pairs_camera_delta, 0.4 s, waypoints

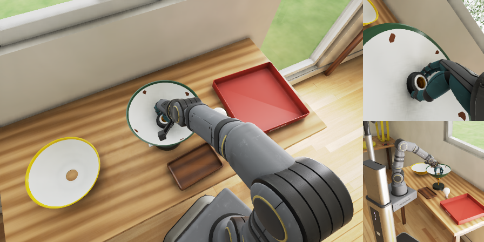R -53 -7 737, -1 46 89, -56 -74 38, 46, tips 13 11 104, 21 69 105, 5 70 105. Base. Camera 797, 1 -47 -88

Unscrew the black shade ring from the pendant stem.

position x=+0 y=-1 z=+0 rotation rx=-0.1 ry=-18.2 rz=-33.8 grip=-15 thumb thumb_x=+4 thumb_y=+35 thumb_z=-11 index index_x=-2 index_y=-19 index_z=-3 middle middle_x=+0 middle_y=-20 middle_z=-6 | base forward=+0 left=+0 turn_left=+0.0
